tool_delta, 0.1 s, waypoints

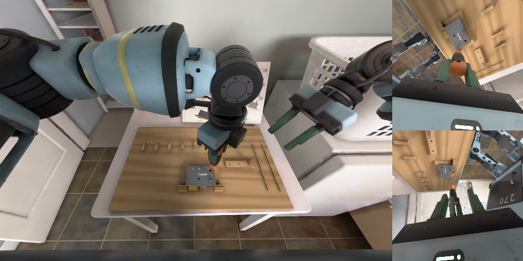R 212 270 220, -63 74 -23, 35 0 -94, 46. L 56 309 200, 0 100 0, 68 0 73, 33. Base. Head 0 48. Camera 1276, 0 74 67, 100 0 0

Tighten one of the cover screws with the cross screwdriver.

R500500500499501500500 L500500503500500465487 B500501500 E505500
